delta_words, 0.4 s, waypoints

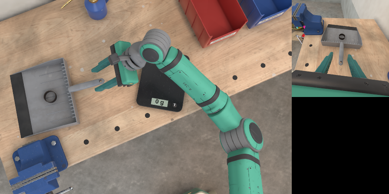R -149 926 231, -67 73 -15, -21 2 98, 56. Camera 1041, 1 98 18, 100 -1 0

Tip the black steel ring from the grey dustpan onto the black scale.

R left 23 down 7 away 3 tipaway 1 ccw 2
